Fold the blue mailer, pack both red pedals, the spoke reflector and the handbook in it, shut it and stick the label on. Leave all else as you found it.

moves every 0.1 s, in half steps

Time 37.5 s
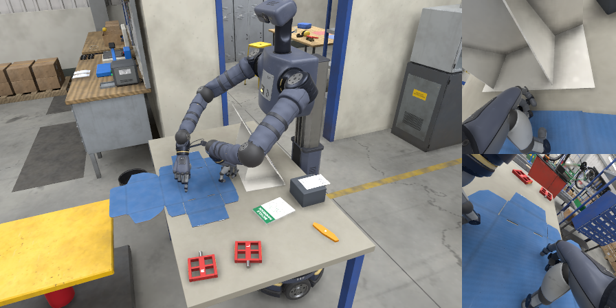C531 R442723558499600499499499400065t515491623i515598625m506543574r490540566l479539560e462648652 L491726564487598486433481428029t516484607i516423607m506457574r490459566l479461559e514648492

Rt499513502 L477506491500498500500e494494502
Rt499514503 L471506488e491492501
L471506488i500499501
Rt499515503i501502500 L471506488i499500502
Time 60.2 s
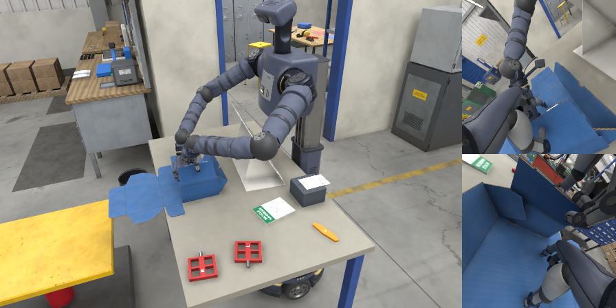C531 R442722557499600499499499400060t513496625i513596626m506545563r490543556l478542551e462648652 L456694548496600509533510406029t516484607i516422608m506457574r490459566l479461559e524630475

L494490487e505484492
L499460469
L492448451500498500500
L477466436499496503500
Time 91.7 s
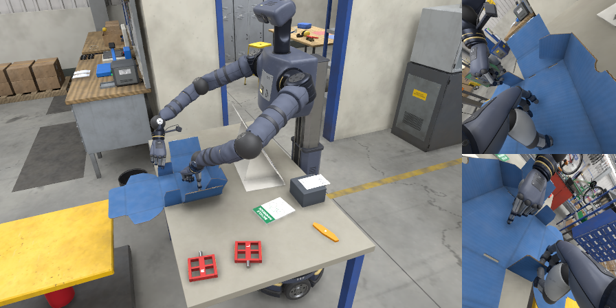C531 R409712579486599497520499402000t517543602i519557606m506544564r490540559l479539554e457637657 L452722554500600499559499419049t514495625i515407626m506457573r491460564l479461558e512634485

R498508501
R506504501501500502500
R517498503499500503500r500501499l500501499
R528492506499500506500
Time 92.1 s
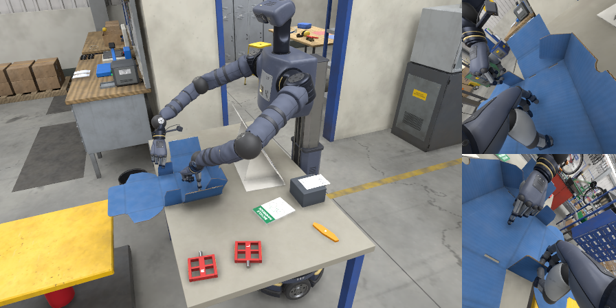C531 R410711580485599496520500402000t517543603i519557607m506545563r490541557l479540552e457636660 L451722554500600499558499419049t515496625i515407626m506457573r491460564l479461558e512634485

R539492508499498506500t505519487i505478484m500500499r500501499l500501499
R549494509499498506500
R554498510499500506500e503480546
R557504511500500507500r499501499l500501499
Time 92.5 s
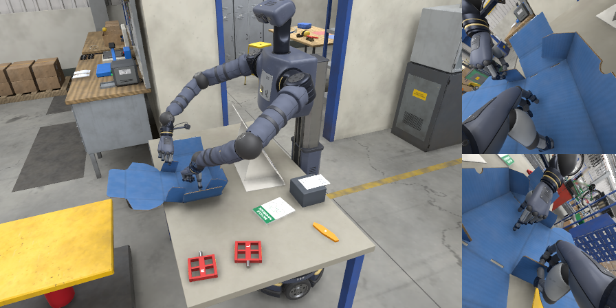C531 R418709582479598495520499402000t517543603i519557608m506545562r490542557l478541551e458633670 L452723554500600500558500419053t515499625i516407626m506457573r491460564l479461558e513634485

R557512511499498506500
R557522511499498506500 Lt500501500
R554532510501498504500 Li499500500m500500499
R549538509501498504500t505518489i505477481r500501500
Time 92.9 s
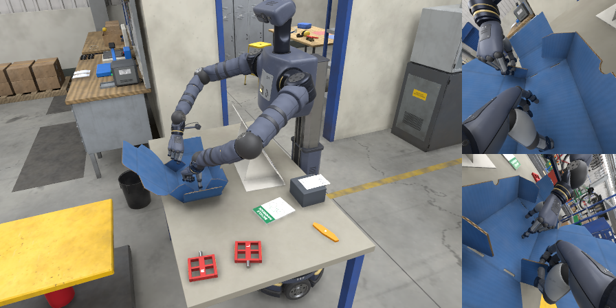C531 R429709584473596493520499402000t517543601i518557608m506545562r490542556l478542551e459630677 L452723554500600499558500419053t514499625i516407626m506457572r491460564l479461558e513634485

R539542508502498503500 Lt501499500i500501500r499499499l500500499
R529542507501498502500t504518491e504512502 Li500502500m500500498r499499498l500500498
R519540507 Lt501498500i500503500m500500497
R508538505503500501500 Lt501499500i500502500r500500498
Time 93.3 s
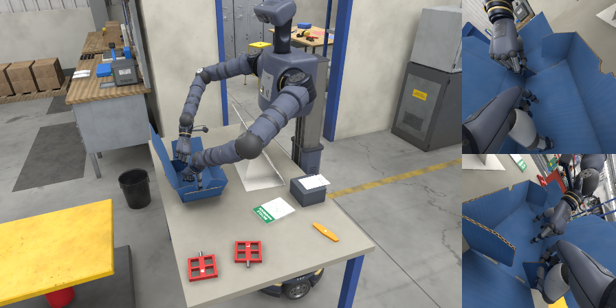C531 R436713585469595492521498402000t518543601i518558609m506546561r490543556l478542550e460631680 L452723554500600499558499419053t514499625i515406626m506456570r490459562l478461556e513634485

R502536503t503519489i505477481 Lt501500500i500501500m500500499
R498534504 Lt501501500m500500501r501500500
R493532504 Lt501502500r500500501l501500501
Li500501500m500500502
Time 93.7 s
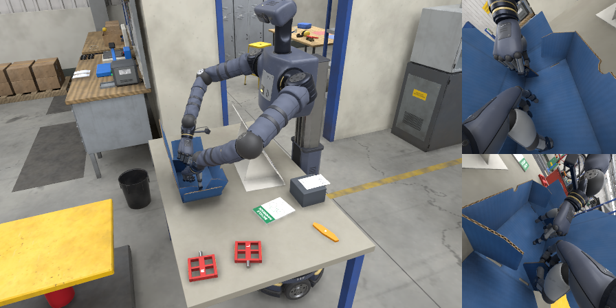C531 R437715584468594492521499402000t519543602i518558609m506546560r490543556l478542550e461633680 L452723553500600499558499419052t514498625i515405625m506457570r490459562l479461556e512634485

Lr500500501
Lr500500501l500500501
Lt501503500m500500501r500500501
L502516492
L502502492m500500501r500500501l500500501
L503472491502502499500i500501501
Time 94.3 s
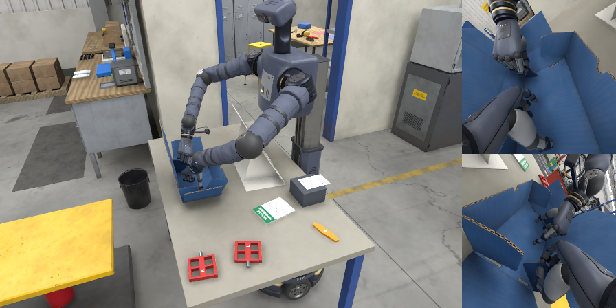C531 R437715584468594492521499402000t519543602i518558609m506546560r490543556l478542550e461633680 L453723553501600498558498419054t514500625i515404625m506457572r490459564l479461558e513634485

L505432490504508502500
L510406486505510504500t501502500i500499500m500500502r500500502l500500501e524444460
L516402485504512502500
L520410480506512501500t500501500
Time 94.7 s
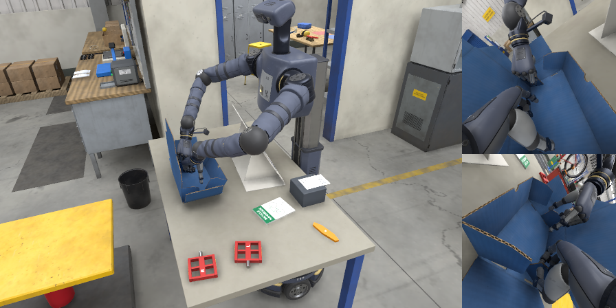C531 R436716585468594493520500402000t518543603i518557609m506546560r490543556l478542550e461633680 L455705550498600501553502415057t515502625i515405626m506457573r490459566l478461559e518624477

L526420471509514503500
L537436454515518505500
L550452441518522505500
L559462433520524509500
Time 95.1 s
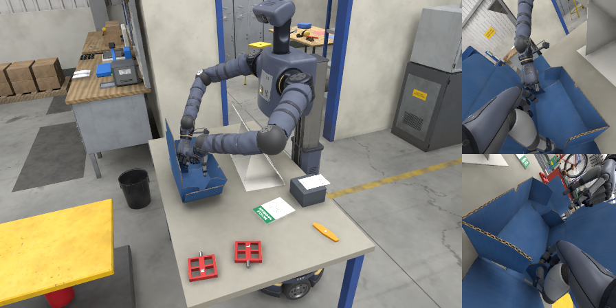C531 R436716585468594493520499402000t518543603i518557609m506546560r490543556l478542550e461633680 L462691543496599509543510411057t515502625i515405625m506457574r490459566l478461559e533621468

L561464429523524509500
L546474446518518505500
L520490475
hold
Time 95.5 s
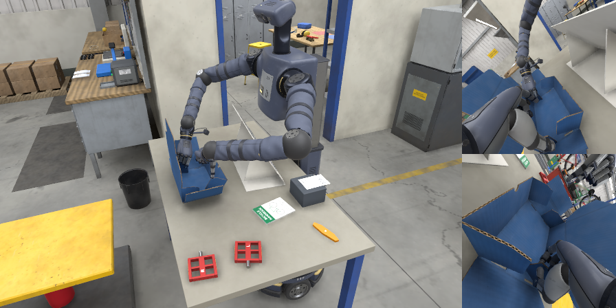C531 R436716585468594493520500402000t518543603i518557610m506546560r490543556l478542550e461633680 L473684532492597523529524408057t515502625i515405625m506457574r490459566l478461559e548622463

R503516501
hold
hold
hold
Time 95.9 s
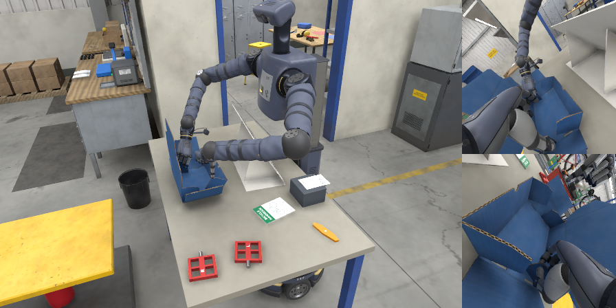C531 R436716585468594493520499402000t518543603i518557609m506546560r490543556l478542550e461633680 L473684532493597523529524408057t515502625i515405625m506457574r490459566l478461559e548622463

L500502500
L502502499
hold
hold
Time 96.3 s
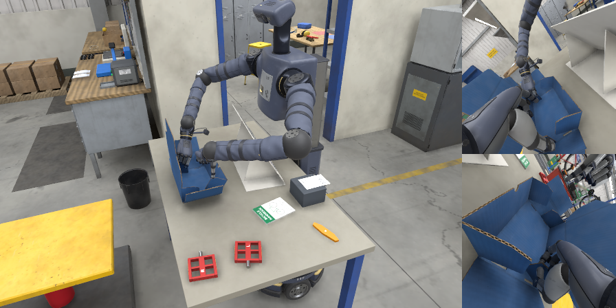C531 R436716585468594493520499402000t518543603i518557609m506546560r490543556l478542550e461633680 L474684532493597523529524408057t515502625i515405625m506457574r490459566l478461559e548622463

hold
Lt503498500i500497499m500500501
Lt530481500i502490498m500499515r500501504l501500501
Lt553454489i506470487m498476543r498494531l501502511
Lt553429470i508462478m497425546r494455553l493482539
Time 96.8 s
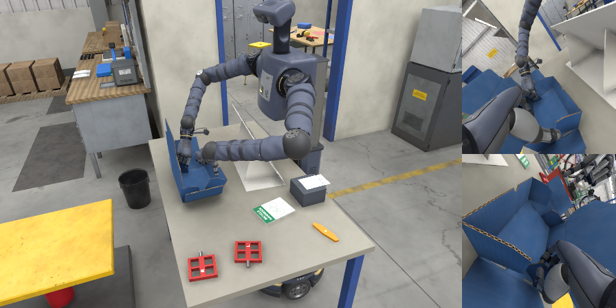C531 R436716585468594493520499402000t518543603i518557609m506546560r490543556l478542550e461633680 L474684532493597523529524408047t545485625i517392622m505455594r491461575l479462562e548622463

Lt521419455i509465475m499395511r491411536l481441540
Lt490436460m501416484r490407502l480419513
Lr499439479l487440491
Lt484486493m500490491r502477483l495471483
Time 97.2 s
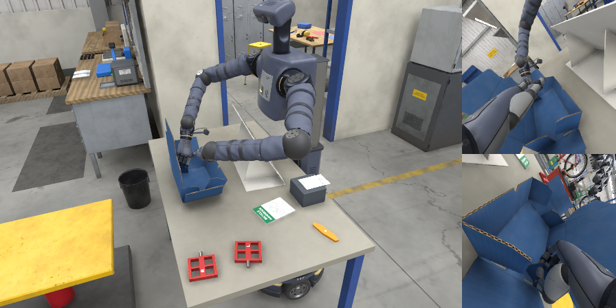C531 R436716585468594493520499402000t518543603i518557609m506546560r490543556l478542550e461633680 L474684532493597523529524407032t564401576i526357598m504350605r479363605l460387594e548622463

Lt492495498m500497497r503493492l500491492
L494520506504500502500r501497496l501495495
L490556521513498506500t501500500r500498498e489532509
L487582532522494507500t501500500e488556518
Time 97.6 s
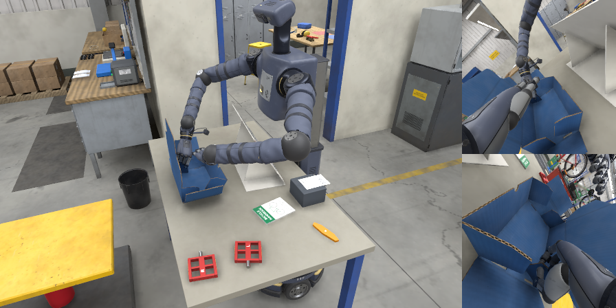C531 R436716585468594493520499402000t518543603i518557609m506546560r490543556l478542550e461633680 L473687533491596525529527408029t556396574i526357597m504347602r482356597l460378586e547625464

L491592534524494508500e494572523
L494592535524494508500
L496588534523494509500t498499500
L497580528517496508500e511584538
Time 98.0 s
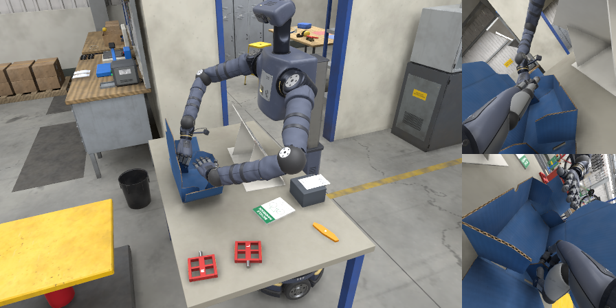C531 R436716585468594493520499402000t518543603i518557609m506546560r490543556l478542550e461633680 L471708543484589544531546417030t557396574i526357597m504347602r482355597l460378585e547642470

L500566514
L494546502503498501500t501500500
L483526497
L477516498501500497500e487516516
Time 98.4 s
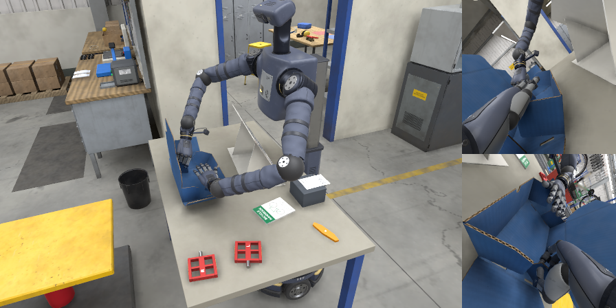C531 R436716585468594493520499402000t518543603i518557609m506546560r490543556l478542550e461633680 L470717545482586547531551420030t557396574i526357597m504347602r482355597l460378585e547651475

L479518497499500496500t499500500e486520519
L479522497501500494500t498500501e486520519
L482524498503500493500t499500501
L484528498502500492500t499500501
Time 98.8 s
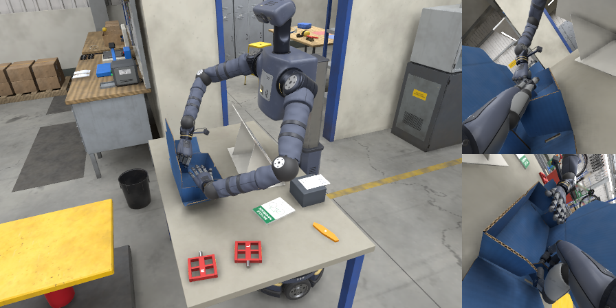C531 R436716585468594493520499402000t518543603i518557609m506546560r490543556l478542550e461633679 L465719544486587548533550420029t554396575i526357597m504347602r482355597l460378585e543654479

L487532499502500492500t499500500
L490534499503500491500
L488528500507500488500t502501500
L494528502506500487500
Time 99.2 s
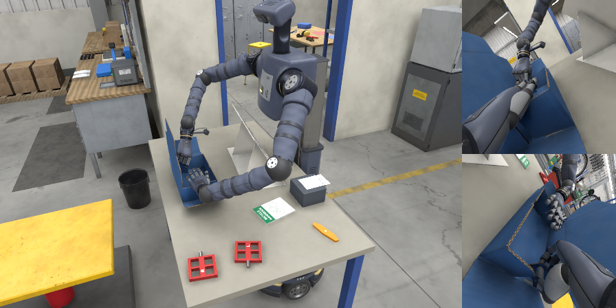C531 R436716585468594493520499402000t518543603i518557609m506546560r490543556l478542550e461633679 L462723544493586551537549421029t553396574i526357597m504347602r482355597l460378585e537656482

L500530500506500487500t501501500
L503530501506500487500t499500500
L504534499506500487500t499500500e496522519
Lt503501500e499524520
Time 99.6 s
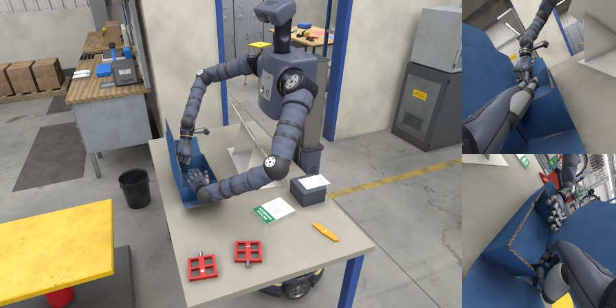C531 R436716585468594493520499402000t518542603i518557609m506546560r490543556l478542550e461633679 L463723544498585552541548422030t556396574i526357597m504347602r482355597l460378585e536657484

L506534501505502490500
Lt503501501
L506534501
Lt499500501
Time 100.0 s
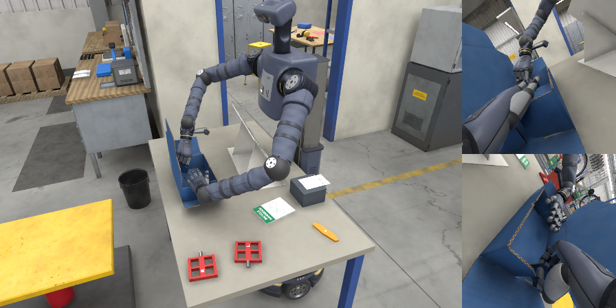C531 R436716585468594493520499402000t518542603i518557609m506546560r490543556l478542550e461633679 L463723544498586551541547422031t561398574i526357597m504347602r482355597l460378585e536657484

R501512497t502512493i503486490 Lt494498501
R501506497t500501499i500498499m500500501 L504534499t493498501
R501500497t500499500i500501500 Lt493498501
Rt500497500i500503500 Lt495498500
